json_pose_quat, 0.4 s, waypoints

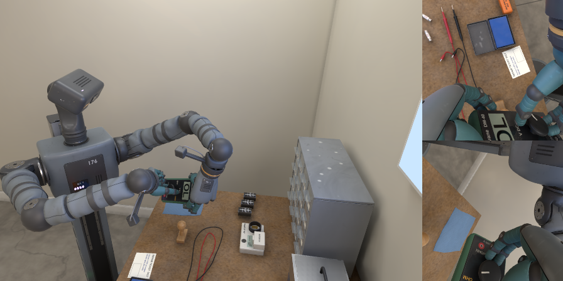R 335 199 240, -4 83 -56, -95 -21 -24, 40, tips 15 18 125, 23 73 125, 6 74 125, -10 40 67, -21 39 60. L 391 240 249, -80 13 -59, -48 45 75, 76, tips 14 0 125, 23 -90 125, 6 -90 125, -10 -43 56, -22 -42 51. Camera 1025 -137 796, -72 52 -45, 58 81 0
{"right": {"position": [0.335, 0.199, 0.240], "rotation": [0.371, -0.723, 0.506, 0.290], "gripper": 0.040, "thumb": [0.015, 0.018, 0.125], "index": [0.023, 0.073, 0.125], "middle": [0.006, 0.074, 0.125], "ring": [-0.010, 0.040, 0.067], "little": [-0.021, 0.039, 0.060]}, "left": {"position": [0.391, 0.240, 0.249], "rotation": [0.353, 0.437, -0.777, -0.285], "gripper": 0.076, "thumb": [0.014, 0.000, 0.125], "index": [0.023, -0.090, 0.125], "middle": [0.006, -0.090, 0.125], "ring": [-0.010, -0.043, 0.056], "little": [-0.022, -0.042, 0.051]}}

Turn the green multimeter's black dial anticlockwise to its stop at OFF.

{"right": {"gripper": 0.031, "thumb": [0.015, 0.026, 0.125], "index": [0.024, 0.070, 0.126], "middle": [0.006, 0.073, 0.126], "ring": [-0.010, 0.040, 0.066], "little": [-0.021, 0.039, 0.059]}, "left": {"position": [0.391, 0.240, 0.250], "rotation": [0.355, 0.437, -0.776, -0.286], "gripper": 0.061, "thumb": [0.018, -0.050, 0.118], "index": [0.022, -0.062, 0.123], "middle": [0.005, -0.063, 0.120], "ring": [-0.011, -0.043, 0.056]}}
